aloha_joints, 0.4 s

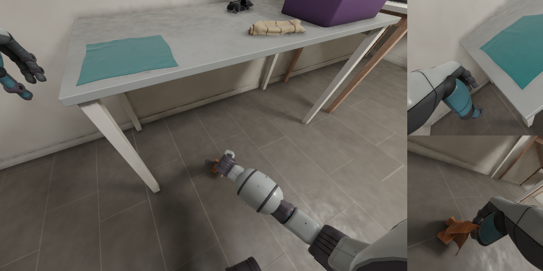R joints 42 24 -20 97 -15 -73 75, 662 -320 162, 1 -1 -100, 69 -73 1, 0, tips 23 53 151, 31 72 154, 6 68 152. L joints 106 49 -34 116 56 -101 40, 792 258 804, 1 0 -100, -100 6 -1, 56, tips 21 -20 153, 30 -96 155, 5 -96 155. Torso joints 103. Base. Head -22 52. Camera 312 -28 1018, 57 -23 -79, -38 -93 0
[1.848, 0.860, -0.593, 2.033, 0.978, -1.757, 0.699, 0.47, 0.021, -0.020, 0.153, 0.030, -0.096, 0.155, 0.005, -0.096, 0.155, 0.726, 0.421, -0.353, 1.699, -0.267, -1.271, 1.315, 0.00, 0.023, 0.053, 0.151, 0.031, 0.072, 0.154, 0.006, 0.068, 0.152, 0.103, 0.000, 0.000, 0.000, -0.385, 0.908]

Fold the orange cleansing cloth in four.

[1.850, 0.859, -0.593, 2.033, 0.978, -1.758, 0.699, 0.47, 0.021, -0.019, 0.153, 0.030, -0.096, 0.155, 0.006, -0.097, 0.155, 0.689, 0.550, -0.348, 1.880, -0.136, -1.246, 1.161, 0.00, 0.024, 0.069, 0.144, 0.030, 0.056, 0.148, 0.007, 0.065, 0.150, 0.102, 0.000, 0.000, 0.000, -0.385, 0.907]
